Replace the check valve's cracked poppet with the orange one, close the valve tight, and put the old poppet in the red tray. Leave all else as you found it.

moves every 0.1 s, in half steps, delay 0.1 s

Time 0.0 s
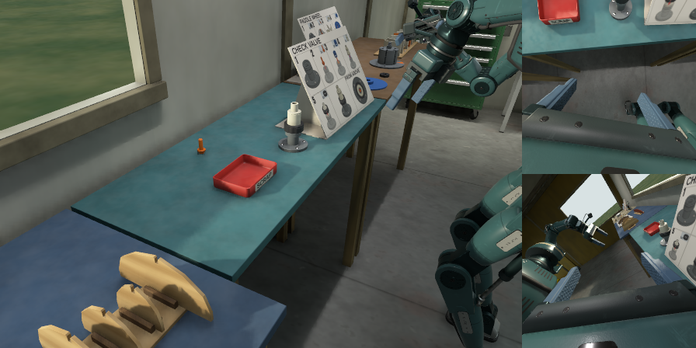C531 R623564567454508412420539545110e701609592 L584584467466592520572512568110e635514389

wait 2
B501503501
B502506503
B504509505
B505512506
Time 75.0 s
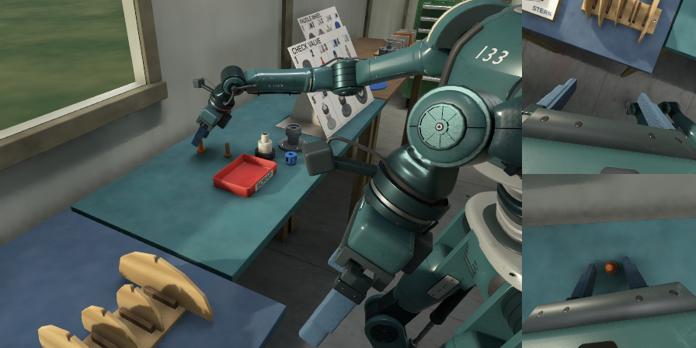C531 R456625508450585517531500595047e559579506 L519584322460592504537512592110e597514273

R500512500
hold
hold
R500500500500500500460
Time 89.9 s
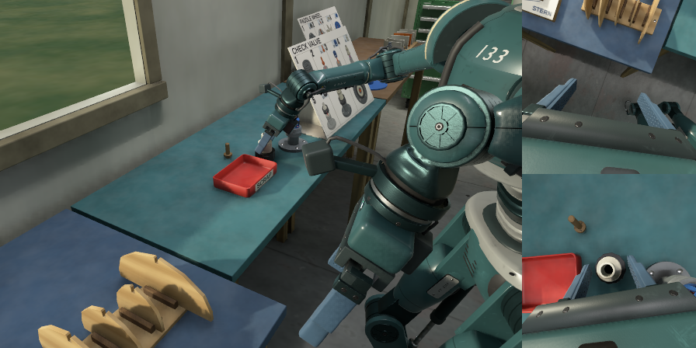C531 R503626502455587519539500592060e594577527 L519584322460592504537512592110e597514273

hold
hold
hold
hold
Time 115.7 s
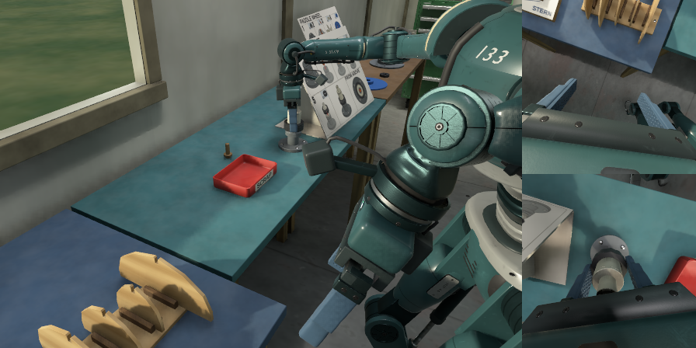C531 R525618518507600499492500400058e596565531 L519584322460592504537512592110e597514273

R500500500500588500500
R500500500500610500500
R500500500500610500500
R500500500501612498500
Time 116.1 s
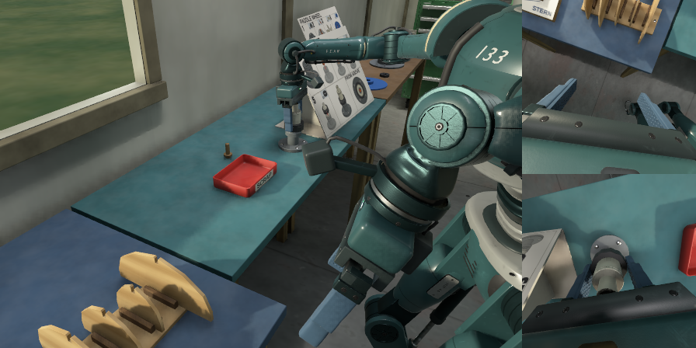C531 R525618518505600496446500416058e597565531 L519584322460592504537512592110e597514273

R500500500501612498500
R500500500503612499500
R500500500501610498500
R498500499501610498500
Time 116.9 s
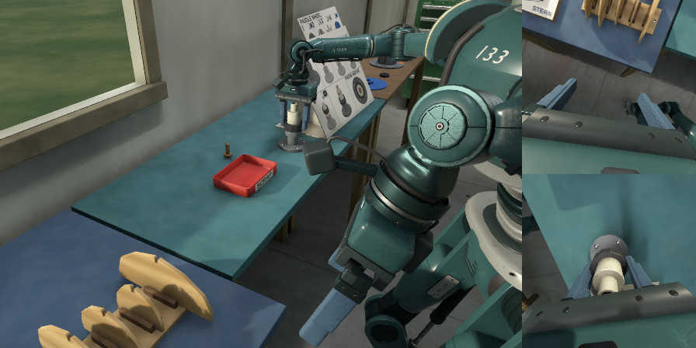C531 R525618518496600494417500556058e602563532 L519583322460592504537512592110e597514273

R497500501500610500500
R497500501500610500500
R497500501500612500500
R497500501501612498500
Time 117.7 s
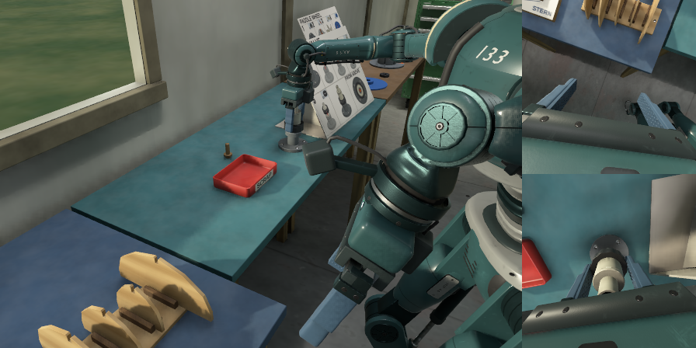C531 R525619518494600503557501582058e602564532 L519583322460592504537512592110e597514273

R499500502503610499500
R499500502503612499500
R499500502501612498500
R499500502501612498500
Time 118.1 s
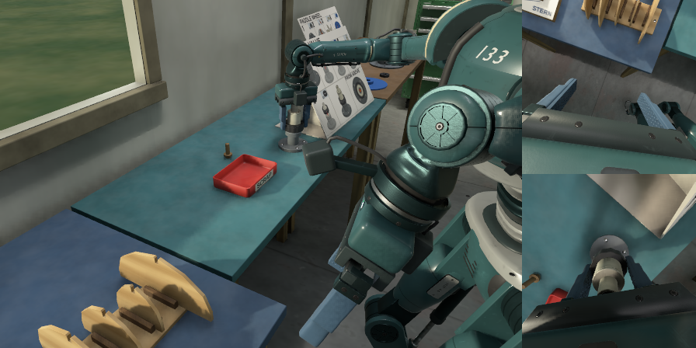C531 R525619518498600507599501517058e600567531 L519583322460592504537512592110e597514273

R499500502501612498500
R499500502501612498500
R499500502501606498500
R499500502500578500500
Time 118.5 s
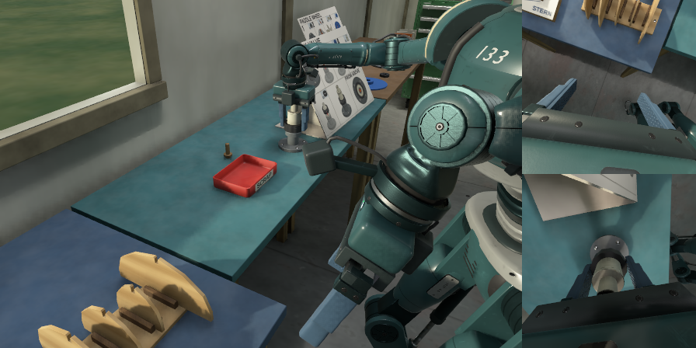C531 R525619518504600505575500434058e597571530 L519583322460592504537512592110e597514273

R499500502500546500510
R499500502500522500500
R500500500500502500500
R501500498500458500500
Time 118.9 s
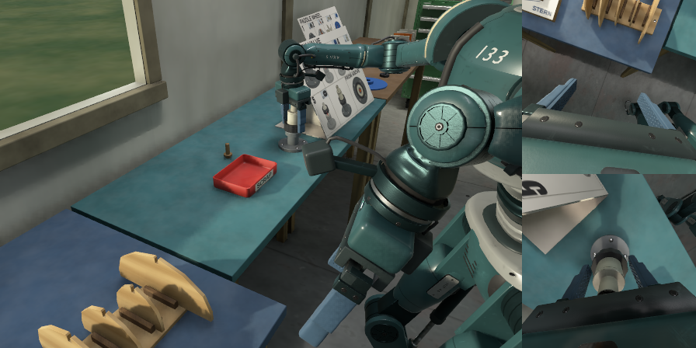C531 R525619519505600504551500414068e596571529 L519584322460592504537512592110e597514273

R500500500498416499500
R500500500498394499500
R500500500500390500500
R500500500500388500500
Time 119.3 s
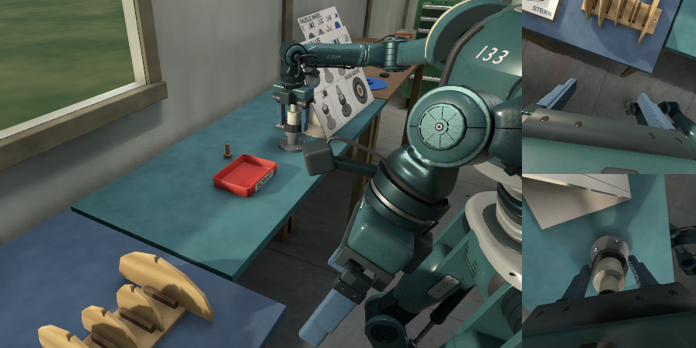C531 R525619518504600506585500448068e597570530 L519584322460592504537512592110e597514273

R500500500500388500500
R500500500500390500500
R500500500500390500500
R500500500498390499500
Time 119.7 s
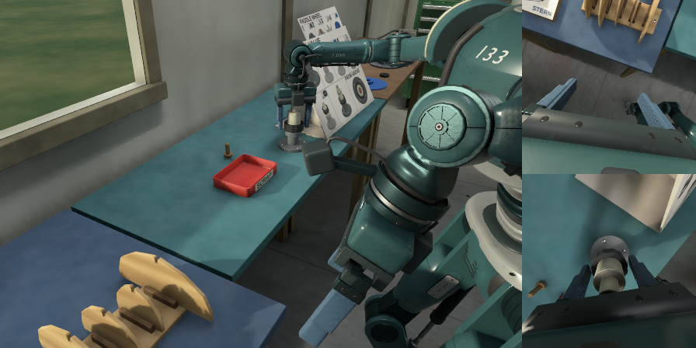C531 R525619518498600507597500525068e600567531 L519584322460592504537512592110e597514273

R500500500498390499500
R500500500500390500500
R500500500500388500500
R500500500498388499500
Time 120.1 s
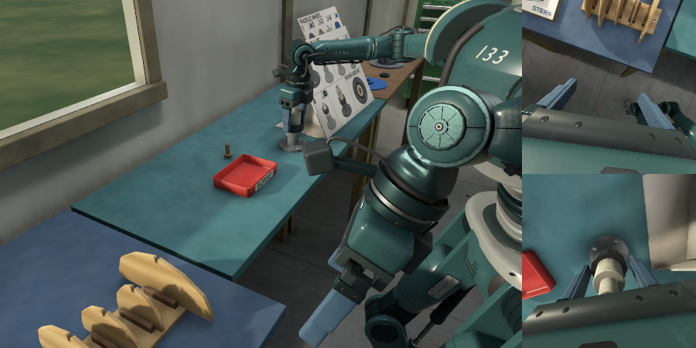C531 R525619518494600503542500591068e602563532 L519584322460592504537512592110e597514273

R499500502498390499500
R500500500499390502500
R501500498499390502500
R501500498500390500500
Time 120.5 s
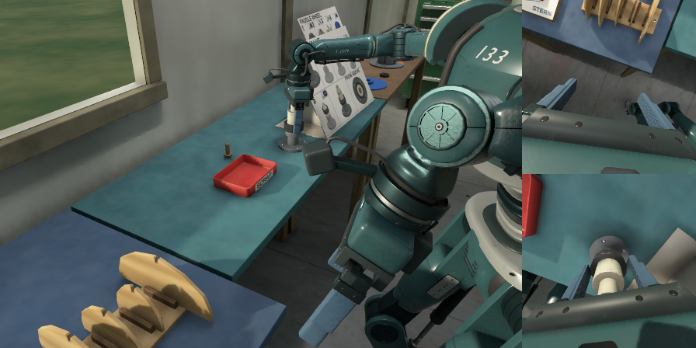C531 R525619518493600498474500597068e603563533 L519584322460592504537512592110e597514273

R498500499498390499500
R500500500498388499500
R500500500500388500500
R501500498500390500500
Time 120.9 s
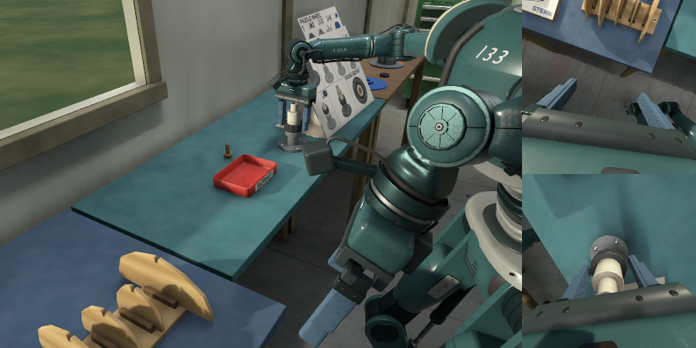C531 R525619518497600494413500550068e602563532 L519584322460592504537512592110e597514273

R500502500500390500500
R500500500500390500500
R502500501500388500500
R500500500498388499500
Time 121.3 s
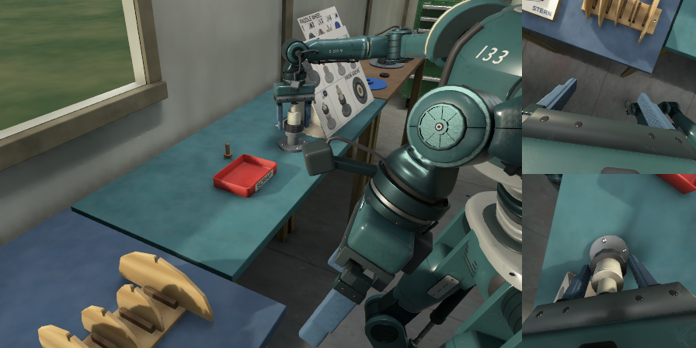C531 R525619518502600494407500464068e598565532 L519584322460592504537512592110e597514273

R500500500498390499500
R500500500500390500500
R502500501500394500500
R500500500500420500500
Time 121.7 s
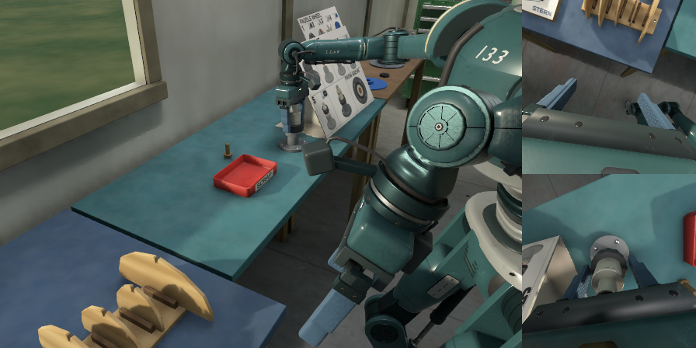C531 R525619518506600497460500408068e596565531 L519584322460592504537512592110e597514273

R500500500500450500480
R500500500500476500500
R500500500500490500500
hold
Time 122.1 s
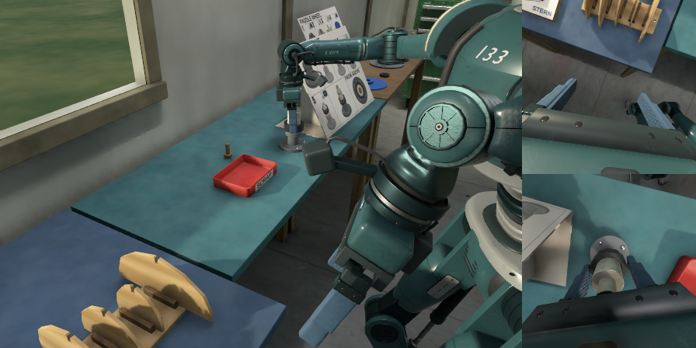C531 R526619518507600499491500400059e596565531 L519584322460592504537512592110e597514273

hold
hold
hold
R500500500500544500500
R500500500500586500500
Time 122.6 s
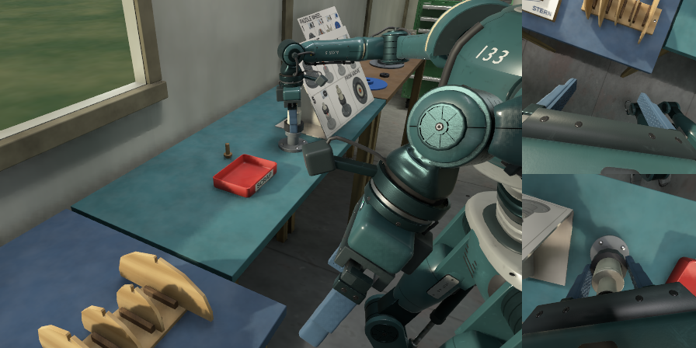C531 R526619518507600499490500400058e596565531 L519584322460592504537512592110e597514273

R500500500500608500500
R500500500500608500500
R500500500500608500500
R500500500502608501500
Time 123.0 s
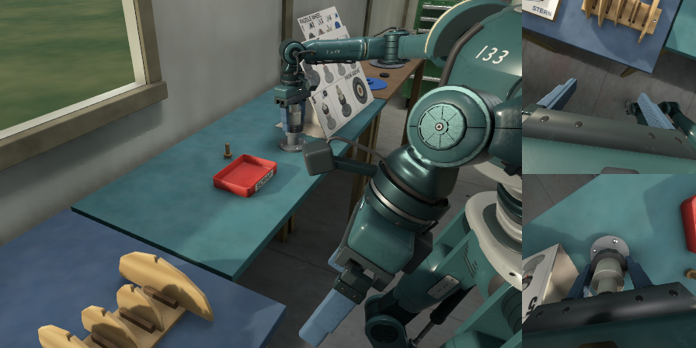C531 R526619518504600494425500434058e597565531 L519584322460592504537512592110e597514273

R500500500502608501500
R498500499500608500500
R498500499500608500500
R498500499500608500500
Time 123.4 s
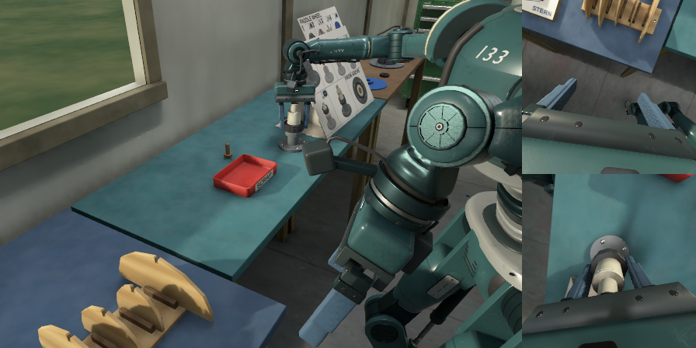C531 R525619518499600493401500515058e601564532 L519583322460592504537512592110e597514273

R500500500501610498500
R499500502501610498500
R499500502500608500500
R499500502500608500500
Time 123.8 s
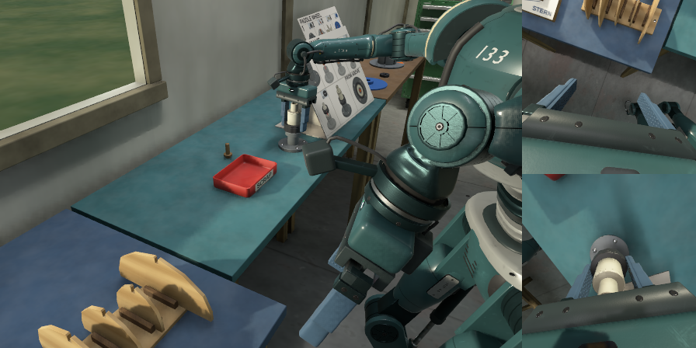C531 R525619518495600495433500574058e602563532 L519583322460592504537512592110e597514273

R497500501500608500500
R497500501502608501500e497496501
R499500502503610499500
R499500502503610499500
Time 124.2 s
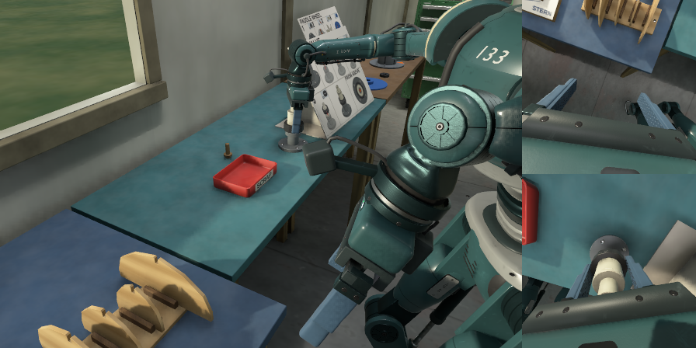C531 R525619518493600500503501600058e603563533 L519584322460592504537512592110e597514273

R499500502503608499500
R499500502503608499500
R499500502503608499500
R499500502503608499500
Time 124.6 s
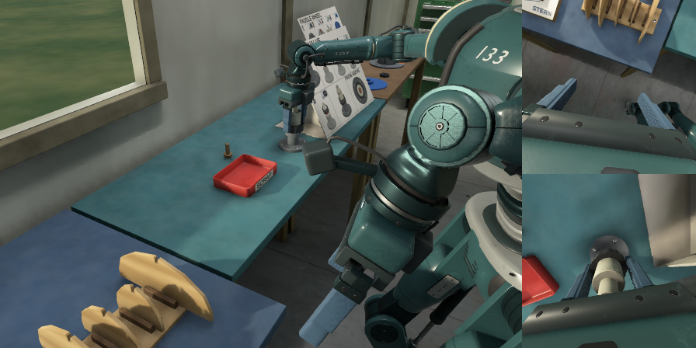C531 R525619518495600504572501569058e602564532 L519583322460592504537512592110e597514273

R499500502503610499500
R499500502501606498500
R499500502501590498500
R499500502501572498500
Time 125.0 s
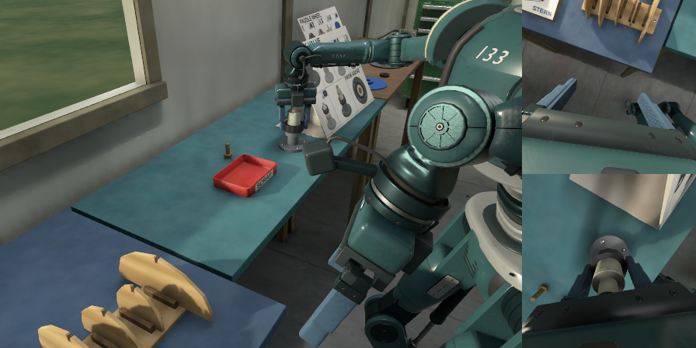C531 R525619518499600507600501501058e600567531 L519583322460592504537512592110e597514273

R499500502501556498500
R499500502501546498500
R499500502501540498500
R498500499500536500500
